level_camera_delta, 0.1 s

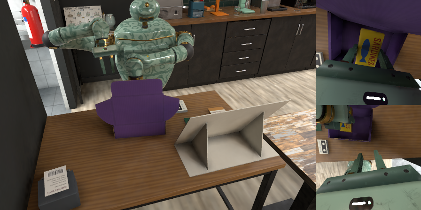R -249 478 1035, 13 94 -32, -91 -1 -40, 33. L -105 612 914, 2 98 -21, -99 -1 -12, 59. Base. Camera 739, -1 55 83, 100 1 0

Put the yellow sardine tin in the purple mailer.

R499500500 L500508500500500500488 B500500500
